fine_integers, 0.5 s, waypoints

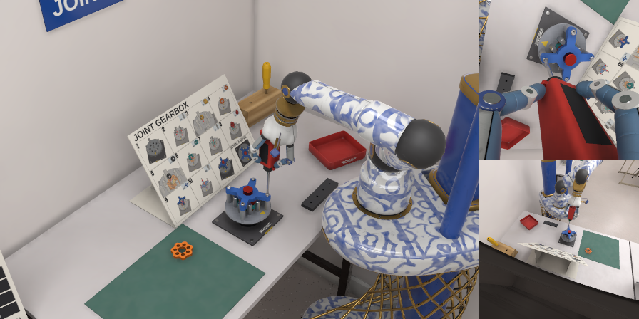R 354 -91 242, 17 -23 -96, 56 -78 28, 41, tips 0 -26 145, 27 16 146, -24 14 146. Base. Camera 662 1025 1148, -16 -77 -62, -98 20 0
35445,-9062,24157,27255,8853,1320,4076,0,-2615,14511,2656,1566,14621,-2441,1403,14564,0,0,0

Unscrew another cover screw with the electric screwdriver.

35458,-9203,24436,27369,8898,1212,2631,0,479,12810,-1348,-822,11820,1368,-774,11865,0,-24,6
